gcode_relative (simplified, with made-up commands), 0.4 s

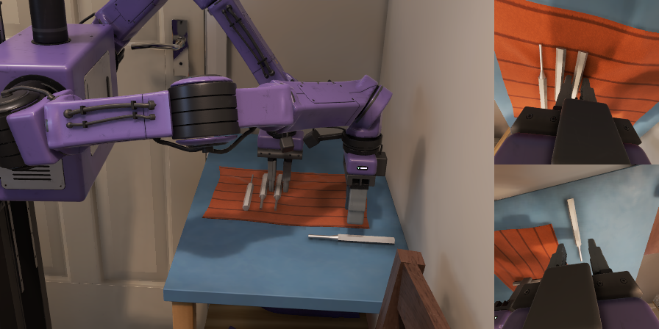R 607 -108 847, 0 0 -100, -8 -100 0, 44. L 480 101 795, 0 0 -100, 99 -11 0, 20. Base. Camera 402 -1086 1377, 1 91 -41, 100 0 2

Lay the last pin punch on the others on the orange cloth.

T1 G91 G1 X0.6 Y0.1 Z-40.2 A0.0 B0.0 C-0.5 S44.0
T2 G91 G1 X-6.0 Y25.8 Z48.0
